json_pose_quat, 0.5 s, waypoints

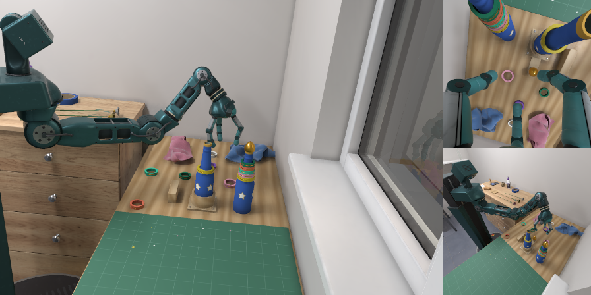R 655 -166 209, 2 -17 -99, -63 76 -14, 80, tips 0 -48 153, 42 24 153, -42 24 153. Base. Camera -141 -1241 759, 54 74 -40, 82 -56 9
{"arm": {"position": [0.655, -0.166, 0.209], "rotation": [0.018, 0.334, -0.939, 0.082], "gripper": 0.080, "thumb": [0.000, -0.048, 0.153], "index": [0.042, 0.024, 0.153], "middle": [-0.042, 0.024, 0.153]}, "base": [0.000, 0.000, 0.000]}

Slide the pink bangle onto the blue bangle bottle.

{"arm": {"position": [0.724, -0.149, 0.055], "rotation": [0.004, 0.511, -0.859, 0.002], "index": [0.042, 0.025, 0.153]}}
